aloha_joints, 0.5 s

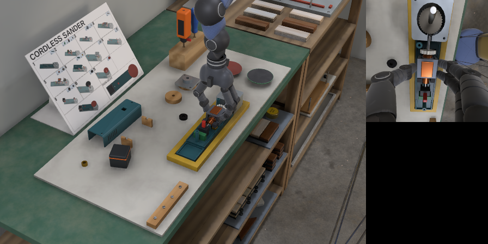R joints 83 42 -113 114 -67 -15 -1, 603 -212 79, -2 -1 -100, -95 33 2, 45, tips 0 -35 177, 15 33 178, -15 33 178. Torso joints 927. Base. Camera 438 1167 1158, 15 -76 -63, -98 -19 0
[1.440, 0.730, -1.967, 1.991, -1.177, -0.266, -0.014, 0.30, 0.000, -0.035, 0.177, 0.015, 0.033, 0.178, -0.015, 0.033, 0.178, 0.927, 0.000, 0.000, 0.000]

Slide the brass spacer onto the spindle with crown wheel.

[1.441, 0.730, -1.966, 1.990, -1.178, -0.264, -0.015, 0.36, 0.000, -0.040, 0.177, 0.015, 0.037, 0.178, -0.015, 0.037, 0.178, 0.927, 0.000, 0.000, 0.000]
